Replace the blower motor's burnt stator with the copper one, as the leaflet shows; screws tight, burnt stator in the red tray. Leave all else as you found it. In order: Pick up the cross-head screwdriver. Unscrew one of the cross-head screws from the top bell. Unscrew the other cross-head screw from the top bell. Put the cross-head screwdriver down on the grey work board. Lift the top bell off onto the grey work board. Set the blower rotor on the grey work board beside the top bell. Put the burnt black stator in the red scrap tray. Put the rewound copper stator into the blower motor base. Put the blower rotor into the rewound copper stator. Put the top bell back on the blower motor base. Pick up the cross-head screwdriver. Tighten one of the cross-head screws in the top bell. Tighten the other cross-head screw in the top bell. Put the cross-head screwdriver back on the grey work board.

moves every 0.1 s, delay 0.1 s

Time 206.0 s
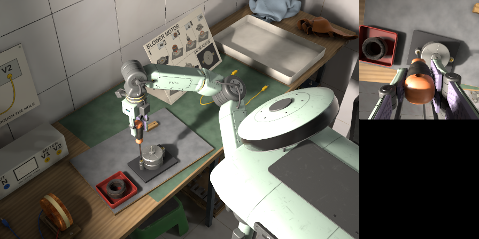C544 R466762510497600504552498585031e545739532

R500500500500440500500e504503501
R501499500500439500500e502502501
R501499500500438500500e501502502
R500500500500440500500e501500500
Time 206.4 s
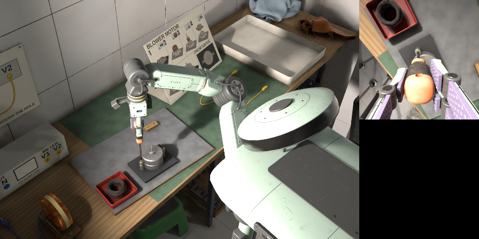C544 R466762510496600500469498595031e546741533

R500500500500439500500e500501500
R500500500500439500500e497503501
R500500500500438500500e498499500
R500500500500439500500e499493497
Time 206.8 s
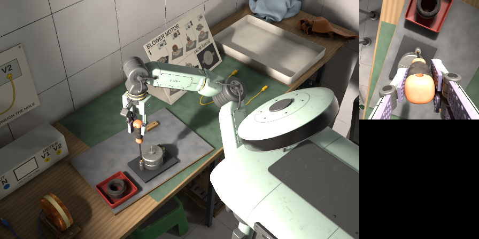C544 R466762510497600497407498537031e546742533

R500500500500439500500e498496498
R500500500500440500500e495500499
R500500501500443500500e497496498
R500499500500463500500e500494497
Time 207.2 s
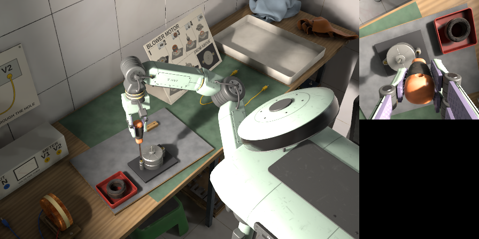C544 R466762511501600495412498452031e545741533

R500499500501486500500
hold
R500500500500500500500
hold
hold
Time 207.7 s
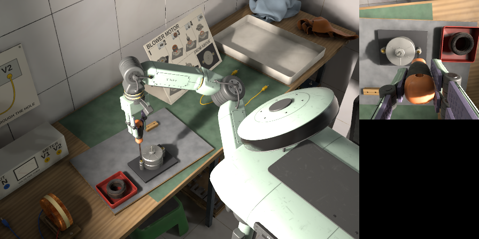C544 R466762511502600496425499434031e544739532

R500501499
R500503499
R501505499500504500500
R500504500500524500500
R500503500499546500500
